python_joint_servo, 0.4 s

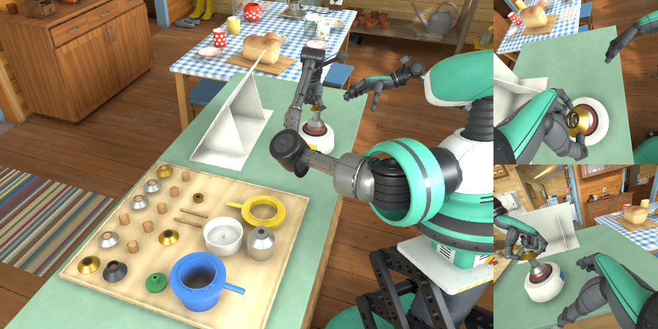R joints 67 37 -39 84 -84 63 -161, 612 -72 139, -27 71 -65, 92 39 4, 96, tips 15 -12 123, 21 106 124, 4 106 125, -13 107 122, -28 104 102. L joints 86 29 -49 82 67 -100 36, 594 111 154, -37 -12 -92, -92 17 35, 32, tips 16 -14 109, 17 -77 107, 6 -45 64, -11 -43 57, -22 -41 51. Torso joints 167. Base. Camera -422 748 858, 73 -27 -63, -35 -94 0
right.servo_j([1.170, 0.653, -0.689, 1.464, -1.472, 1.098, -2.811])
right.gripper.move(0.096)
right.move_thumb(0.015, -0.012, 0.123)
right.move_index(0.021, 0.106, 0.124)
right.move_middle(0.004, 0.106, 0.125)
right.move_ring(-0.013, 0.107, 0.122)
right.move_little(-0.028, 0.104, 0.102)
left.servo_j([1.503, 0.502, -0.848, 1.427, 1.165, -1.743, 0.629])
left.gripper.move(0.032)
left.move_thumb(0.016, -0.014, 0.109)
left.move_index(0.017, -0.077, 0.107)
left.move_middle(0.006, -0.045, 0.064)
left.move_ring(-0.011, -0.043, 0.057)
left.move_little(-0.022, -0.041, 0.051)
torso.move(0.167)
base.move(0.000, 0.000, 0.000)

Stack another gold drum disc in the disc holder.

left.servo_j([1.507, 0.477, -0.861, 1.374, 1.176, -1.766, 0.616])
left.gripper.move(0.017)
left.move_thumb(0.016, -0.029, 0.106)
left.move_index(0.019, -0.063, 0.103)
